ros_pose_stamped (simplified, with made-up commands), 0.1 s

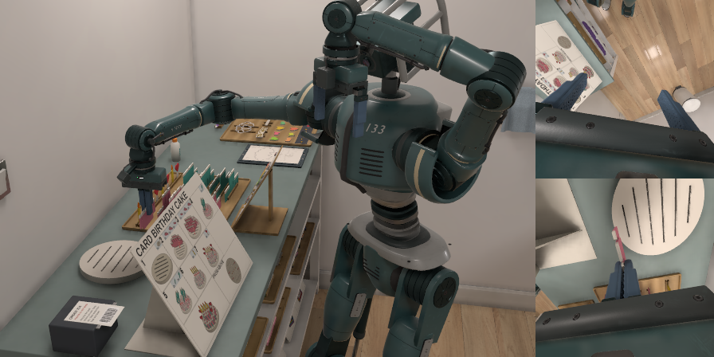R 499 -411 156, -1 0 -100, 70 -71 0, 2. L 314 161 540, 0 0 -100, 0 100 0, 110. Base. Camera 1125 1148 1001, -50 -76 -42, -84 55 -1
right_pose: {position: {x: 0.4992, y: -0.4109, z: 0.1558}, orientation: {x: 0.925, y: 0.379, z: -0.003, w: 0.000}}
right_gripper: {position: 0.0019}
left_pose: {position: {x: 0.3138, y: 0.1610, z: 0.5403}, orientation: {x: -0.001, y: 1.000, z: -0.001, w: 0.001}}
left_gripper: {position: 0.1100}
base: {forward: 0.0000, left: 0.0000, turn_left: 0.000}

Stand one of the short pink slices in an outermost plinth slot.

right_pose: {position: {x: 0.5339, y: -0.3936, z: 0.1328}, orientation: {x: 0.925, y: 0.380, z: 0.000, w: 0.002}}
right_gripper: {position: 0.0000}
left_pose: {position: {x: 0.3139, y: 0.1610, z: 0.5398}, orientation: {x: -0.001, y: 1.000, z: -0.001, w: 0.000}}
base: {forward: -0.0001, left: 0.0000, turn_left: 0.000}
